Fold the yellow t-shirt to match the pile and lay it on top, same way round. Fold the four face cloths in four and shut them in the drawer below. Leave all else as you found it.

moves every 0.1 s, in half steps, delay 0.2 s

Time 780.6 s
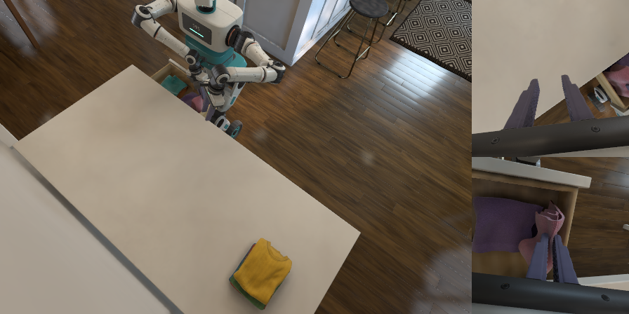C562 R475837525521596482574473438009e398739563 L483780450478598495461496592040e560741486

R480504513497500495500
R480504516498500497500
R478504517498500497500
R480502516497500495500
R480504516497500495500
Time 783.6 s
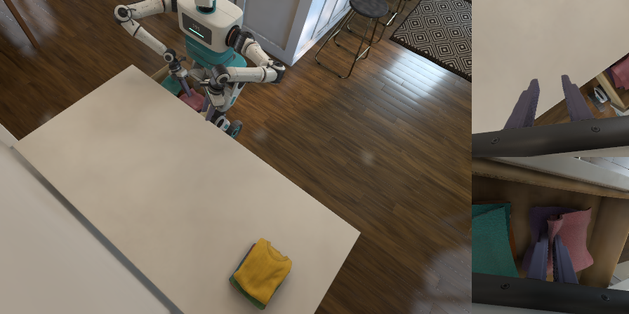C562 R453856542538587468566450444009e368757587 L483780450478598495461496592040e560741486

R500502500500500500511
R499502503
R498502504
R495502503500500500518
R495500503
R496498505501500502500
R496496505504500502500
R493494504
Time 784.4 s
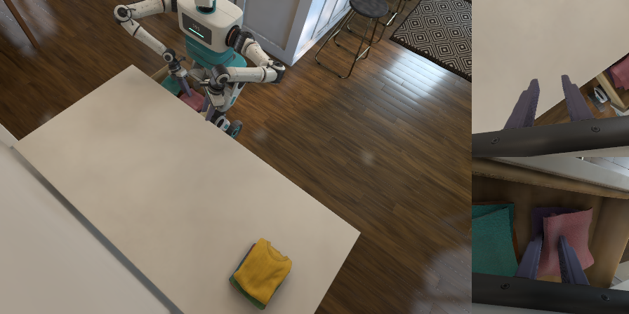C562 R452856543538587468567450444027e368757588 L483780450478598495461496592040e560741486

R492492506502500503500
R492492506503500505500
R492490506503500505500
R491488508503500505500
R491488508503500505500
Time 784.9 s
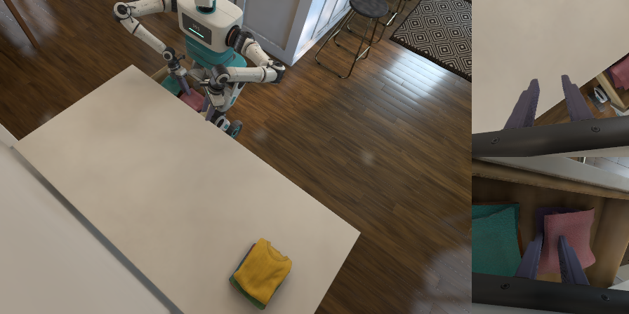C562 R450854544535589470568454443027e368752588 L483780450478598495461496592040e560741486

R490488507505500504500
R490486507505500504500
R492484506503500505500
R493484504503500505500
R493482504506500505500e516460492
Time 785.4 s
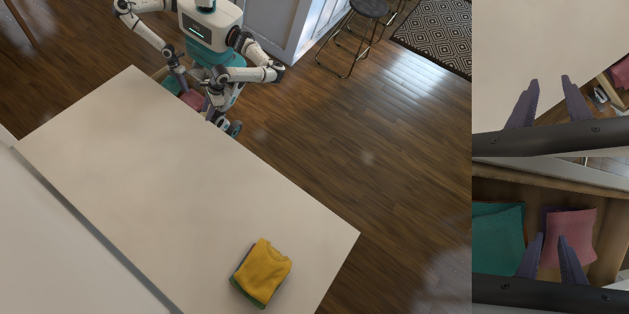C562 R447850547531591474570459441027e370744588 L483780450478598495461496592040e560741486

R493480504507500507500e521454488
R493478504506498508500e520458491
R497474502504498507500e523460494
R499472498507500507526e523460494
R501468494508500509500e529460490
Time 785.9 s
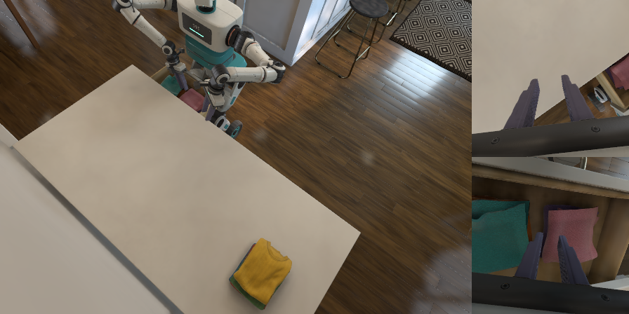C562 R446845548526594478572466440027e375733586 L483780450478598495461496592040e560741486

R505462489510500510500
R508460487511500512500
R512458485511500512500
R512456482511500512500
R513454484511500512500
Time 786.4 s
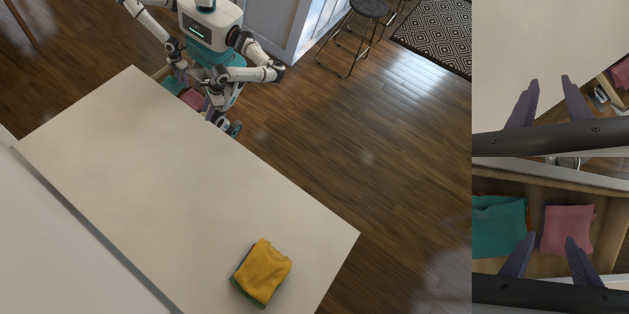C562 R447833545515598487575480437053e383723582 L483780450478598495461496592040e560741486

R512454485511500512500
R510456483511500512500
R510456483509500513500
R512460485509500513500
R508476490
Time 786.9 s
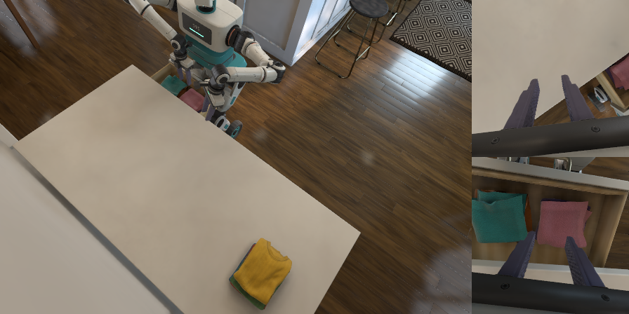C562 R450821540503600497577496436053e392718578 L483780450479598495461496592040e560741486

R502492496
hold
R500500500500500500500
hold
B499500500
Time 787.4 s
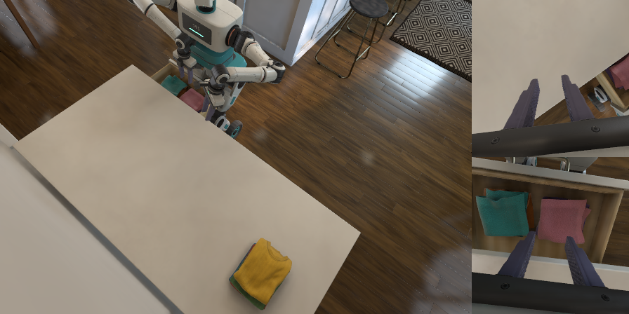C562 R451817539500600500577500436053e395717577 L483780450478598495461496592040e560741486

B492500500
B480500500
B466500500
B454500500
B446500500
